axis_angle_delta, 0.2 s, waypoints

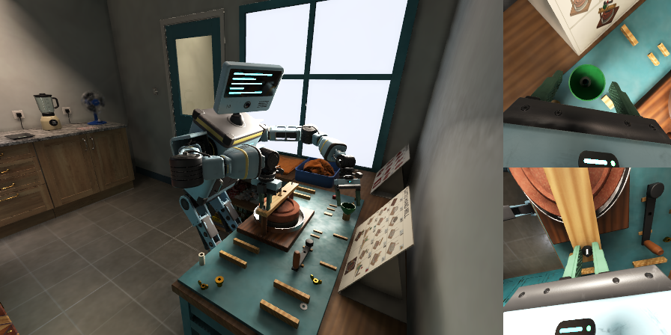R 414 -218 172, 0 -1 -100, 100 0 0, 19. L 683 141 97, 28 -38 -88, -81 -59 0, 86. Base. Camera 800 -944 651, -49 79 -35, 85 53 1

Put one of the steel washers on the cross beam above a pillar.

right position: 0.0 0.0 0.0; rotation: -0.24 0.97 0.02 0.1; gripper: 3.7
left position: 0.0 0.0 -0.1
base: 0.0 0.0 0.0
